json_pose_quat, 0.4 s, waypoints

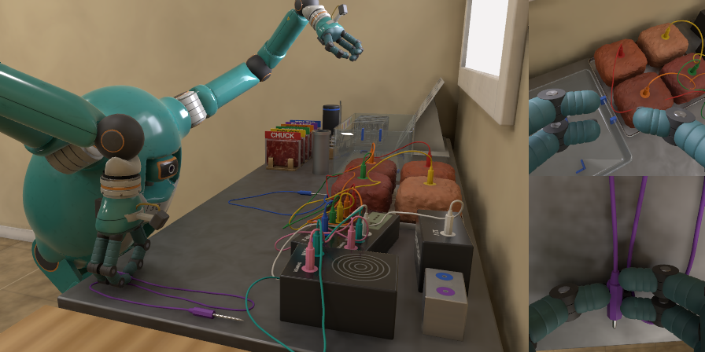R 361 -454 1, -4 -5 -100, 2 -100 5, 5, tips 0 -13 129, 12 9 130, -12 10 130. L 596 293 348, 66 -35 -66, -48 -88 0, 22, tips 0 20 130, 12 -20 131, -12 -19 130. Base. Camera 803 -980 346, -34 91 -26, 94 34 -1
{"right": {"position": [0.361, -0.454, 0.001], "rotation": [0.024, 0.999, 0.009, -0.023], "gripper": 0.005, "thumb": [0.000, -0.013, 0.129], "index": [0.012, 0.009, 0.130], "middle": [-0.012, 0.010, 0.130]}, "left": {"position": [0.596, 0.293, 0.348], "rotation": [0.099, 0.884, -0.225, 0.398], "gripper": 0.022, "thumb": [0.000, 0.020, 0.130], "index": [0.012, -0.020, 0.131], "middle": [-0.012, -0.019, 0.130]}, "base": [0.000, 0.000, 0.000]}

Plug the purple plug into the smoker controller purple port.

{"right": {"position": [0.361, -0.454, 0.000], "rotation": [0.023, 0.999, 0.005, -0.024], "gripper": 0.000, "thumb": [0.000, 0.007, 0.115], "index": [0.012, -0.007, 0.120], "middle": [-0.012, -0.007, 0.120]}, "left": {"gripper": 0.023, "index": [0.012, -0.020, 0.130]}}
